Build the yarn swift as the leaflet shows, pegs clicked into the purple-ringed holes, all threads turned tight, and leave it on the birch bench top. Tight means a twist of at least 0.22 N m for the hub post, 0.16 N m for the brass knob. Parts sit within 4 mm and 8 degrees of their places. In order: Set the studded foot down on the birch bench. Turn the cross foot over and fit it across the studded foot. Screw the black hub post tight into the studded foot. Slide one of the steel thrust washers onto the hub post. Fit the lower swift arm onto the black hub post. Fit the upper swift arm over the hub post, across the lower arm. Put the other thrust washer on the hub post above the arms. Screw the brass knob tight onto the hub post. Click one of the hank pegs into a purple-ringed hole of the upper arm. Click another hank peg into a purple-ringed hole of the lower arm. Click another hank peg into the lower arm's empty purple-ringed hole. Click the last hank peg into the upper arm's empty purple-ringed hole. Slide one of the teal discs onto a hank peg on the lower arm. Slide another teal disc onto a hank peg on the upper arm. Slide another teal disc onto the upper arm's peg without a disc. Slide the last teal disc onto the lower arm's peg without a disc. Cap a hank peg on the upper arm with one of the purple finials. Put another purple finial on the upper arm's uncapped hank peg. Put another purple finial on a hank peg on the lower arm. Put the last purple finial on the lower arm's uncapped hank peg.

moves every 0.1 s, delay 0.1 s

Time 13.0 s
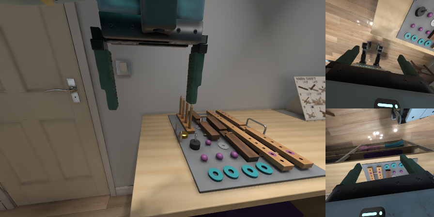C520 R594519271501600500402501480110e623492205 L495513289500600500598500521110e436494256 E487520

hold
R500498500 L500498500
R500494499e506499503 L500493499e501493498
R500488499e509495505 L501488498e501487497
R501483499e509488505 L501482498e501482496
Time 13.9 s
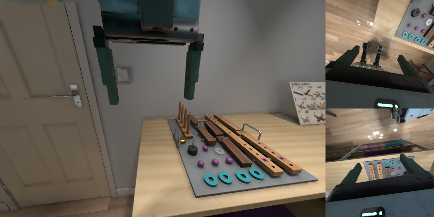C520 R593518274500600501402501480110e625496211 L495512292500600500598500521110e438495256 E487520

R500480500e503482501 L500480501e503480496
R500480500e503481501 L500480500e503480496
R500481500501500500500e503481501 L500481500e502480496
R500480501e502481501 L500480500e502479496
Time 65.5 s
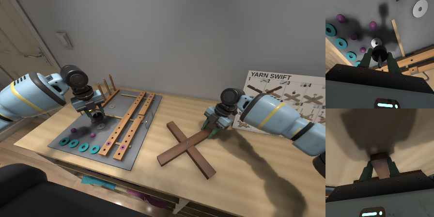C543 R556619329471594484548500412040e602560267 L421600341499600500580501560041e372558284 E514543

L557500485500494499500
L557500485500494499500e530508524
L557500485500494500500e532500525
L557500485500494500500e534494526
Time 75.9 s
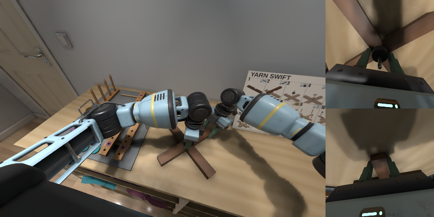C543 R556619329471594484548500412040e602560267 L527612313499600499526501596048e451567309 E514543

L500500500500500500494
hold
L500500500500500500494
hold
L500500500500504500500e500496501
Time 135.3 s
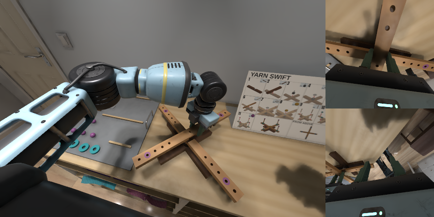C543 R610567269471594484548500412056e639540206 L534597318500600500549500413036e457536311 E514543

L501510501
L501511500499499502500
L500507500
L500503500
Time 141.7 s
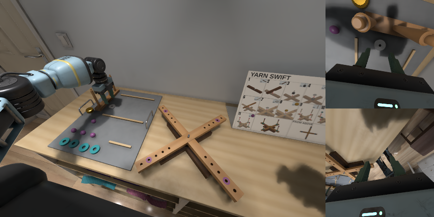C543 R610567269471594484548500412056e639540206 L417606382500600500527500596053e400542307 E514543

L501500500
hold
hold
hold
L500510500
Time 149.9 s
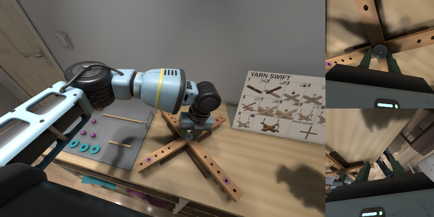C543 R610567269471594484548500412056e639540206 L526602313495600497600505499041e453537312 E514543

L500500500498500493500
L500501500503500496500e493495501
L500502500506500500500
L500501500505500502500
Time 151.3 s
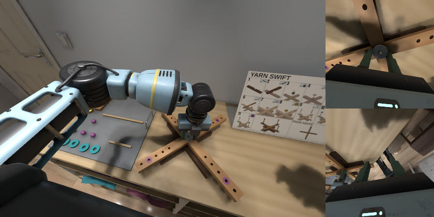C543 R610567269471594484548500412056e639540206 L527603313499600500600501499049e451536312 E514543

hold
hold
hold
R492504509 L499486501
R483510520 L494474502500499500500
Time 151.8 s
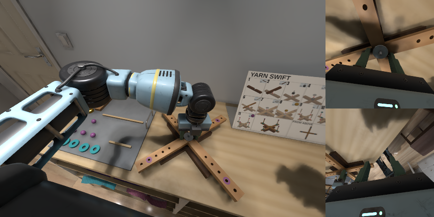C543 R609568270471594484548500412056e639540208 L526601313499600500600501499053e450535312 E514543

R473515531500499499500 L476476508500494500500
R466518538501500498500 L456489515500489500500
R462519541501500498500 L445496519500487500500e446494502
R461519542501500498500 L443499519500487500500e447497499
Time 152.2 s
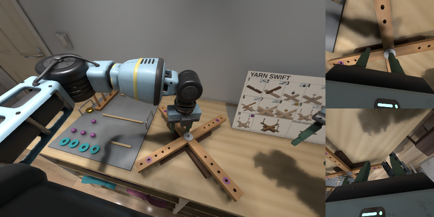C543 R598574283472595484548500412056e637541219 L514595318500600501599500510053e440532313 E514543

R462520542502500498500 L443500519500487500500e446498495
R463521542 L443500519500486500500e449500492
R463520542502500499500e475504544 L443499519500486500500e449500489
R462520542501500498500e471504544 L443501518499487500500e452503485
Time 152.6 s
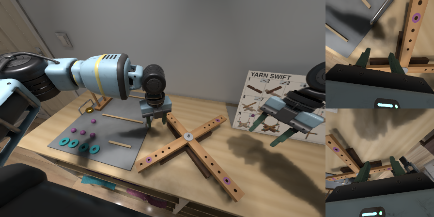C543 R580584304475596486549500413056e627544244 L486594327500600501595500533053e411531310 E514543

R463519542502500498500e468504542 L444500519500487500500e455502483
R463521542e466506538 L444500519500486501500e458503483
R464519541502500499500 L444500519500486501500e461504480
R467517537501500498500 L444500519500487500500e464505479
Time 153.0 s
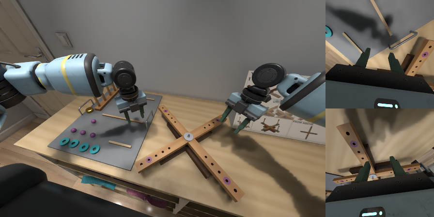C543 R566592320477596487549500413056e616546258 L465594334500600500587500549053e397532305 E514543

R476513527 L443500519500487500500e468504479
R485509517501500499500 L443500518500487500500e469504477
R494503508 L444499518500487500500e474504479
L445499518500487501500e478503481
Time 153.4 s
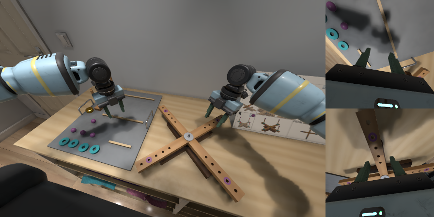C543 R557596330479597488549499413056e602547269 L437594343500600500574500567053e379534293 E514543

L444500519500486501500
L444500519500486500500
L443500519500487500500
L444500519500487500500
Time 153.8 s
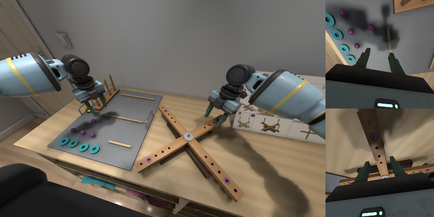C543 R557596330479597488549500413056e603547269 L413594351500600500559500580053e372536286 E514543

L444501520501486500500e494500494
L446504522501485501500
L453510528500484501500
L463518532500484500500
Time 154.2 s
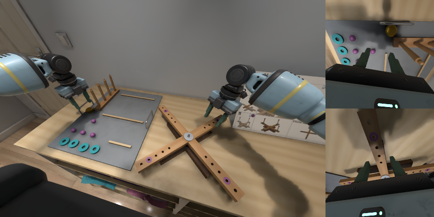C543 R557596330479597488549500413056e603547269 L392595360500600500543500590053e371537285 E514543

L480521530500487500500
R500500501 L495520524501491501500
L503512514501496501500
hold
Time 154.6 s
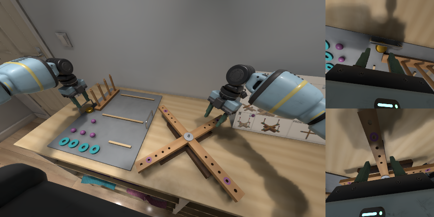C543 R557596331479597488549500413056e602547269 L385604371500600500526500596053e380540295 E514543

hold
hold
hold
R502511498500502500500 L502511500500499500500
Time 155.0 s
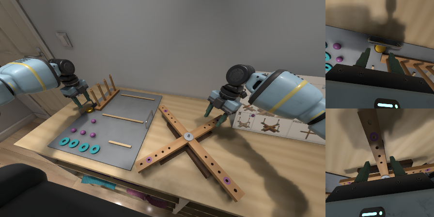C543 R557596331479597488549500413056e602547269 L385604371500600500527500596053e381540295 E514543

R504522497500503500500 L502521500499499499500
R503528498500502500500 L502524500
R501528500 L501521501
R500529500 L500520500
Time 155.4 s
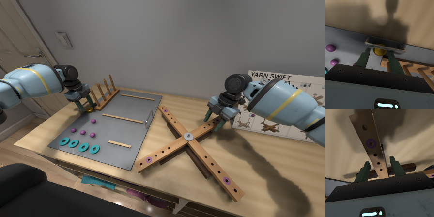C543 R558605330478597489547500411056e604552267 L386612371500600499526501597053e381543296 E514543

R500528500 L500517500e503504502
R500525500 L500510500
R500521500 L501503501
R500513500
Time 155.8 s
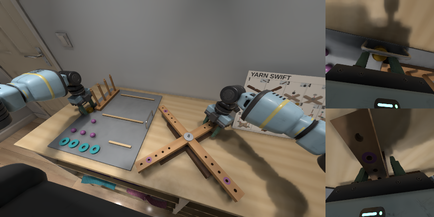C543 R558618330479597488547500412056e603559267 L386618372500600499526501597053e383546297 E514543

hold
R500500500
R500500500500500500483 L499500499500500500460
R500500500 L499500500500500500460
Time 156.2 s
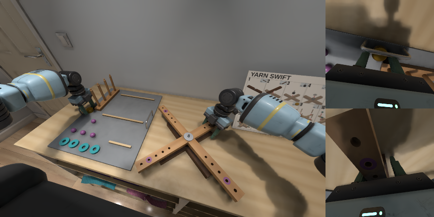C543 R558619330479597489547500412056e602559267 L386618372500600499526501597053e383546297 E514543

L500500500500500500460
L501500500500500500490
R500500500500500500497 L500500500500500500490
L500500500500500500490
R500500500500500500496
R500500500500500500508
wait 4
L503495496
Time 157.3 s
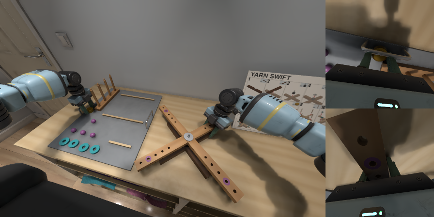C543 R558619330479597489546500411040e602559267 L386618372500600499526500597040e383546297 E514543

L504489493
L502477493
L500467493
L498459485500501500500
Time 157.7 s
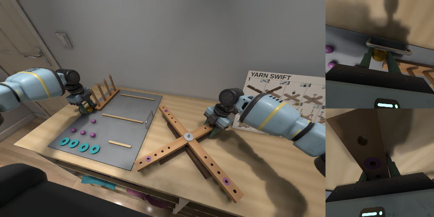C543 R558619330479597488546500411040e602559267 L387611369500600500526500597040e378542293 E514543

L500458475500503500500
L517466472500503500500e480487478
L538478473500503500500e488489486
L552489477499503500500
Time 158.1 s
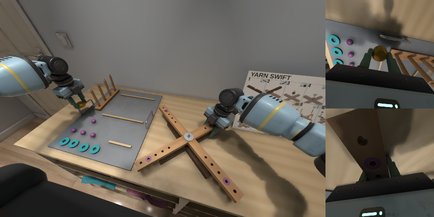C543 R558619330479597489546500411040e603559267 L391596359500600500529500596040e370537285 E514543

L556495480499503500500
L556498482499503500500
L557500483500503499500
L557500483500503499500e513495514
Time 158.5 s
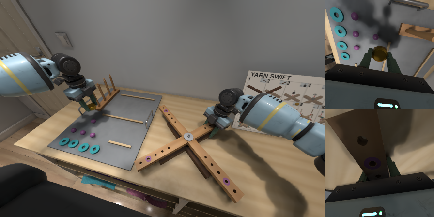C543 R558619330479597489546500411040e602559267 L414593350500600500533501594040e373536287 E514543

L556500483500503500500e516493516
L556499483500503500500e519493518
L556500483e523494520
L557499483500502499500
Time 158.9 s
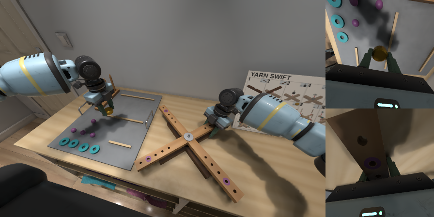C543 R558619330479597489546500411040e602559267 L439593343500600500537500593040e381533295 E514543

L556499482500503499500
L556499482500503500500
L556499483500503500500e536493521
L556500483500503500500e540493520
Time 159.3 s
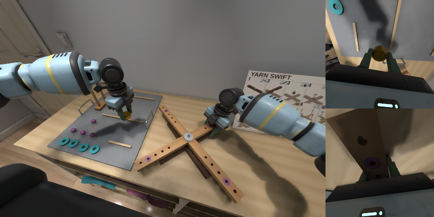C543 R558619330479597489546500411040e602559267 L463593335500600500541500591040e396531304 E514543

L555499483500503499500e541496518
L555500483e543497516
L556499483500502500500e547496514
L556499483500503500500e549497511
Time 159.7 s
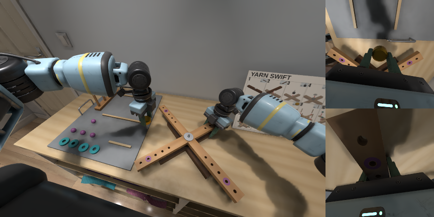C543 R558619330479597489546500411040e603559267 L487593327500600500544500590040e415529311 E514543

L555499483500503500500e550498508
L555499483500503499500e551500505
L554501482e552502502
L550498485500502499500e547499498
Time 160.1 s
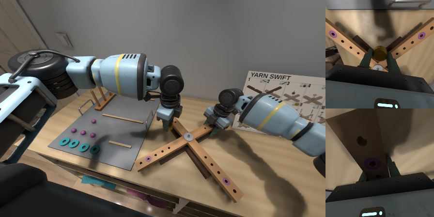C543 R558619330479597488546500411040e602559267 L511594320500600500548500588040e437529313 E514543

L541499487500502500500
L527499491
L515501495500501500500
L506499499
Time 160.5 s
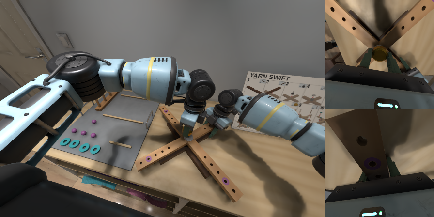C543 R558620330479597489546500411040e602560267 L526595315500600500549500587040e450531312 E514543

hold
L500499500
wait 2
L500505498
L501510497
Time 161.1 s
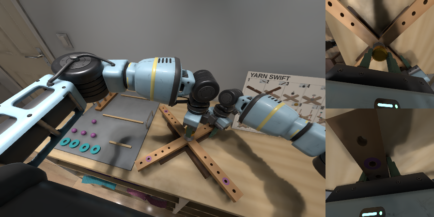C543 R558620330479597489546500411040e602560267 L527595315500600500550500587040e451531312 E514543

L501511498
L500508499
hold
hold
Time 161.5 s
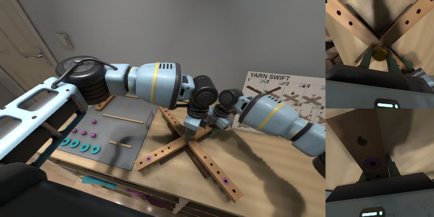C543 R558620330479597489546500411040e602560267 L527599314500600500550500587040e451533312 E514543

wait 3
L499500499
L499499499
L499501500
L500502500
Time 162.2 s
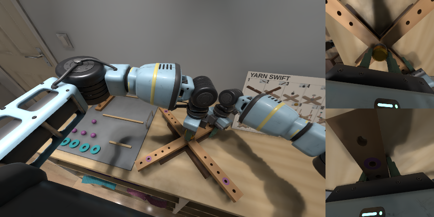C543 R558620330479597489546500411040e602560267 L527599314500600500550500587040e451533312 E514543

L500502500
hold
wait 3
L500502500500500500504
L500505500500504500500
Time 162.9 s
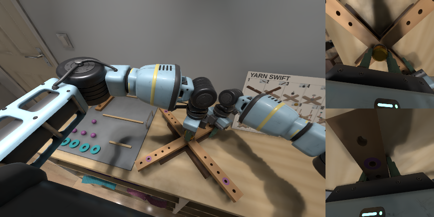C543 R558620330479597489546500411040e602560267 L527600314500600500550500587040e451534312 E514543

L500504500500523500500
L500502500500544500500e499504501
L500502500500554500500
L500502500501556500500e498505501
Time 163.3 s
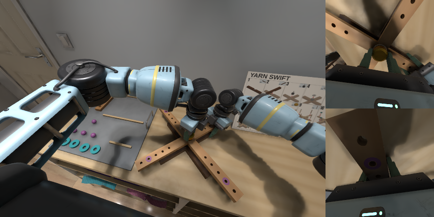C543 R558619330479597489546500411040e602560267 L527599314500600499581500558040e451535312 E514543

L500502501501556500500
L500502501500557500500e500502500
L501502501500557500500
L501502501501557500500
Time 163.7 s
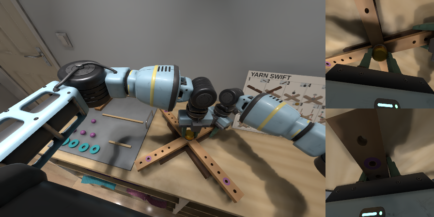C543 R558619330479597489546500411040e602559267 L527599314500600499599500490040e451536312 E514543

L501502501501556500500e500503500
L501502500500557500500
L501502500500557500500
L501502500500556500500e500504501
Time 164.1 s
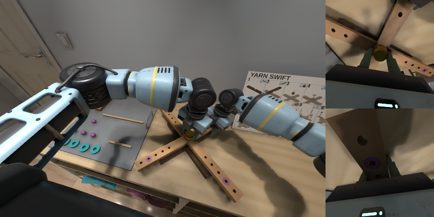C543 R558620330479597489546500411040e602560267 L527600314500600499550500414040e450538313 E514543

Re502498500 L502502500500556500500
L502502500501557500500
L502502500501557499500
L501502500500557499500e500502500
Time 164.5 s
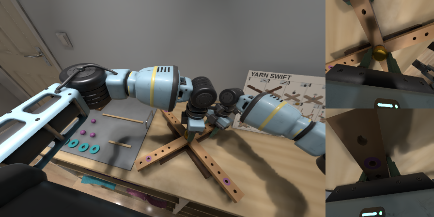C543 R558619330479597489546500411040e603558267 L527599314500600499471499404040e450538313 E514543

L501502499500557500500
L501502499501556500500
L501502499501556500500e500502500
L501502499500557500500
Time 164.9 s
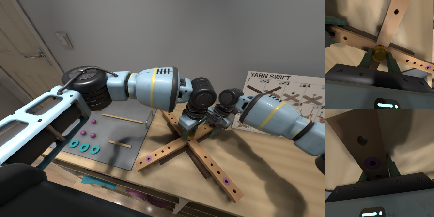C543 R558620330479597489546500411040e602559267 L527600314500600500415499448040e450539313 E514543

L501502499500557500500
L500502499500557499500e499503501
L500502499500556500500
L500502499500556500500
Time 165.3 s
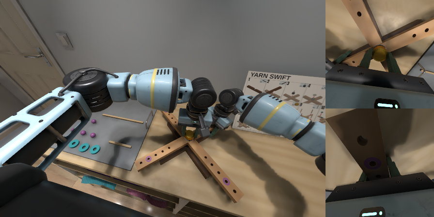C543 R558619330479597489546500411040e602558267 L527600314500600500404500528040e450540313 E514543

L500502499500557500500e499501500
L500502499500555500500
L500502499500547500500
L499502499500536500500
